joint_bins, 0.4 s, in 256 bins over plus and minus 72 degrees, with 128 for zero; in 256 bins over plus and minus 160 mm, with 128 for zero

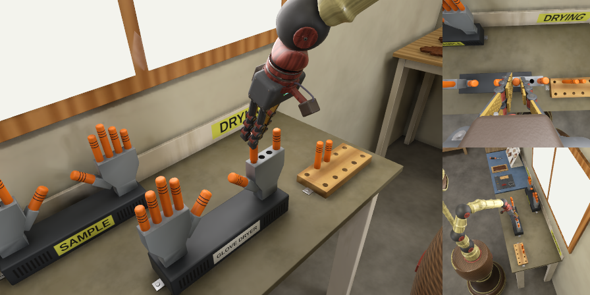R joints -27 -3 25 106 -22 34 47, 557 199 264, 40 -4 -92, -7 -100 1, 17. Torso joints 250. Base. Camera 162 642 651, 62 -53 -57, -69 -72 -8

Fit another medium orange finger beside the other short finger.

128 129 129 128 127 126 129 20 128 128 128 128
